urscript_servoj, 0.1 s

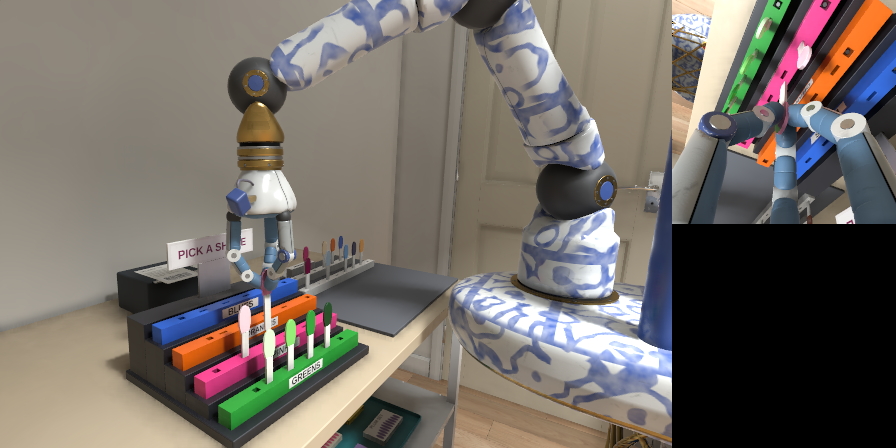R joints -54 32 -11 90 9 60 44, 394 365 149, -5 0 -100, 100 -6 -5, 0, tips 0 -8 146, 6 5 145, -5 5 144. Torso joints 516. Base. Camera 28 758 325, 53 -83 -18, -84 -55 3
servoj([-0.9417, 0.5652, -0.1846, 1.5754, 0.1557, 1.0458, 0.7630])
rq_move(255)
set_thumb([0.000, -0.008, 0.146])
set_index([0.006, 0.005, 0.145])
set_middle([-0.005, 0.005, 0.144])
set_torso([0.516])
set_base([0.000, 0.000, 0.0000])

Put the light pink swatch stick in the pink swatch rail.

servoj([-0.9393, 0.5762, -0.1790, 1.5917, 0.1630, 1.0144, 0.7576])
rq_move(237)
set_thumb([0.000, 0.011, 0.135])
set_index([-0.012, -0.007, 0.131])
set_middle([0.012, -0.007, 0.130])
set_base([0.000, 0.000, 0.0001])
